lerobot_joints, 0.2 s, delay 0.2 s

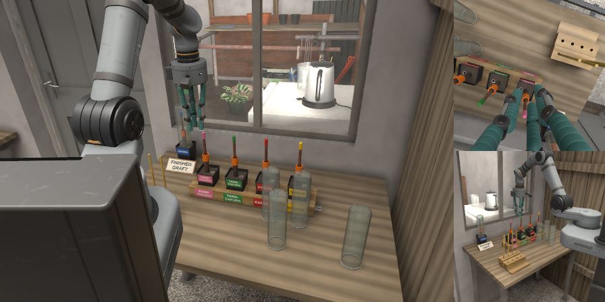R joints -14 29 27 100 -17 63 -77, 567 -57 315, -1 0 -100, -70 71 1, 25. Torso joints 884. Base. Camera -339 -234 723, 87 8 -48, 6 -100 -5
{"j1.pos": -14.2, "j2.pos": 29.4, "j3.pos": 27.1, "j4.pos": 99.6, "j5.pos": -16.9, "j6.pos": 62.9, "j7.pos": -77.0, "grip.pos": 19, "t1.pos": 884.5, "forward.pos": 0.0, "left.pos": 0.0, "turn_left.pos": 0.0}

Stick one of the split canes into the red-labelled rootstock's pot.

{"j1.pos": -24.7, "j2.pos": 31.6, "j3.pos": 25.6, "j4.pos": 114.6, "j5.pos": -11.3, "j6.pos": 48.4, "j7.pos": -65.3, "grip.pos": 19, "t1.pos": 884.5, "forward.pos": 0.0, "left.pos": 0.2, "turn_left.pos": 0.0}
